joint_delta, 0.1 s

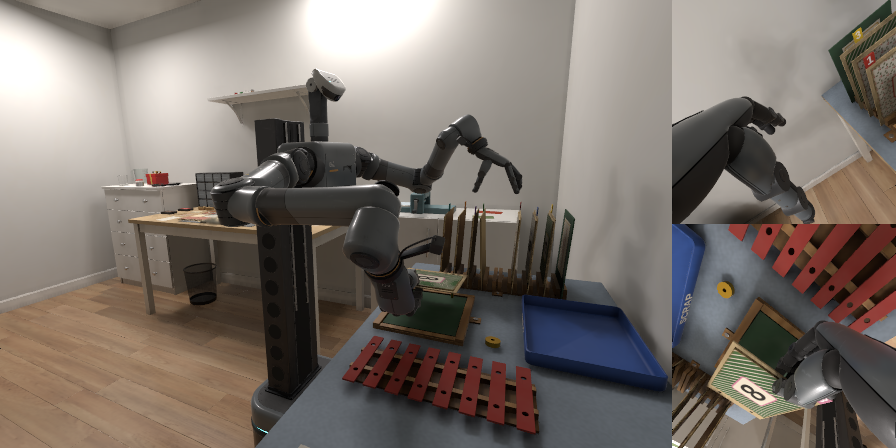R joints 11 77 -7 82 122 -93 89, 490 -415 97, 1 99 -14, 1 -14 -99, 0, tips 17 40 123, 24 55 125, 6 55 124, -14 43 56. L joints 52 49 -30 117 47 -99 54, 598 154 233, 0 0 -100, -100 0 0, 96, tips 17 13 122, 29 -106 123, 6 -107 125, -18 -107 121. Torso joints 577. Base. Camera 655 -1051 348, -46 87 -19, 89 46 -3

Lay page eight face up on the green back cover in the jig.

R499496498499496503494501t504524489i499487494m500489494r500500500 B500500500
